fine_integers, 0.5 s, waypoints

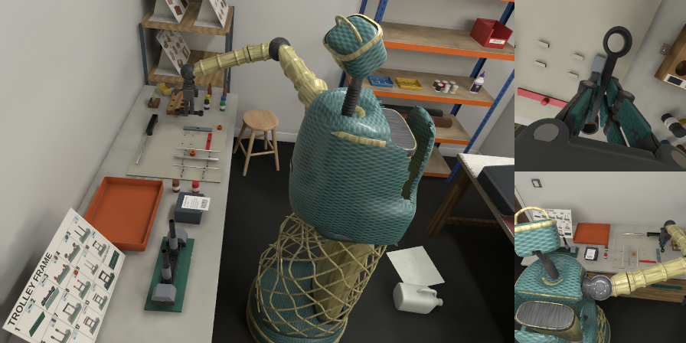R 706 -689 132, 1 1 -100, 6 -100 0, 11. Base. Camera 399 1040 1223, -5 -75 -65, -99 -2 10
70553,-68913,13196,-31350,-997,-141,1116,0,0,0

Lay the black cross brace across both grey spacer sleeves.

68916,-49743,18535,-30852,-5683,-47,35,-1,3,1
